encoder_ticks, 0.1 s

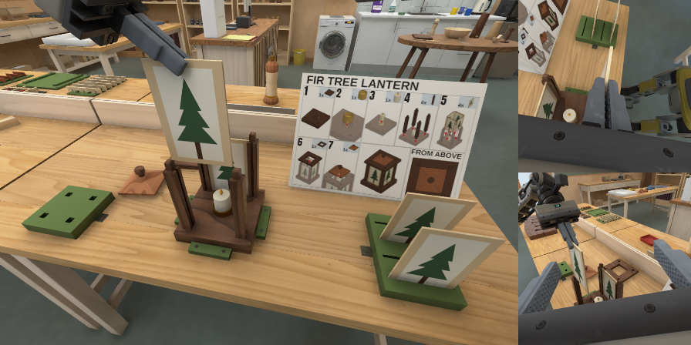R joints 70 41 -15 139 -105 76 25, 354 -80 454, 63 77 -11, 77 -61 19, 110. L joints 96 52 -61 93 -46 88 -41, 416 138 366, -7 -77 -64, -100 10 0, 3. Torso joints 405. Base. Camera 125 9 439, 77 8 -64, 10 -100 0
2850,2511,1883,3632,852,2908,2331,110,3138,2642,1358,3103,1520,3047,1580,3,405,0,0,2048

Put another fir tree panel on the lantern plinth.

2850,2511,1883,3632,852,2908,2331,110,3116,2656,1357,3126,1514,3031,1570,0,405,0,0,2048
